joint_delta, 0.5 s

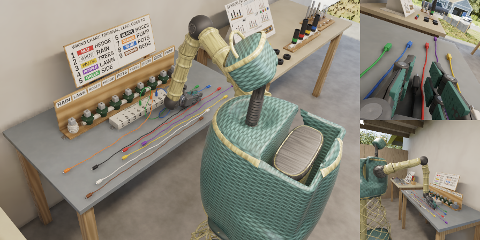R joints 115 21 1 106 -99 -80 -9, 612 -582 40, -13 -94 -31, -99 14 0, 28. Torso joints 682. Base. Camera -266 944 1355, 41 -64 -65, -82 -58 5

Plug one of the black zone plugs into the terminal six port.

R492497498499491506506500 B500500500
